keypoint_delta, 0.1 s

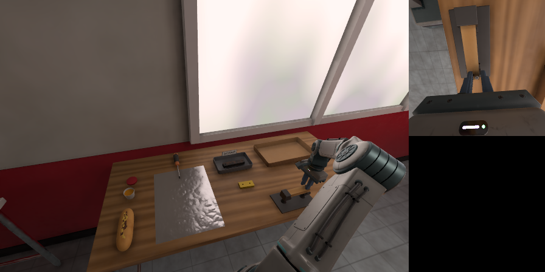R 496 682 556, -1 100 -2, -27 2 96, 18. Base. Camera 768, 0 57 82, 100 0 0

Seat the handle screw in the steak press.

R501500500497500504500500496 B500500500
